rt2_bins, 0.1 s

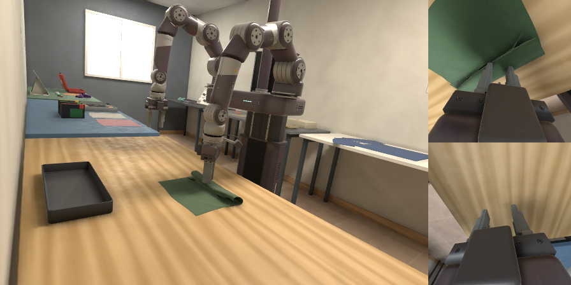R 340 -305 933, 1 0 -100, 97 -23 1, 50. L 424 139 833, 0 0 -100, -85 -52 -1, 32. Base. Camera 1053 687 1145, -74 -64 -22, -67 74 12

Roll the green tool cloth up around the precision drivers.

0 128 128 128 128 128 128 119 138 126 130 128 128 128 167 128 128 128
